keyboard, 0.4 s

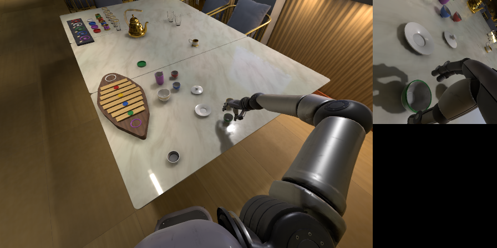R 233 612 495, 0 100 0, -55 0 84, 70, tips 13 -3 105, 20 80 105, 5 80 105, -8 34 55. Base. Head -15 55. Camera 675, 0 82 57, 100 0 0

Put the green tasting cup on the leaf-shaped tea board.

> f22
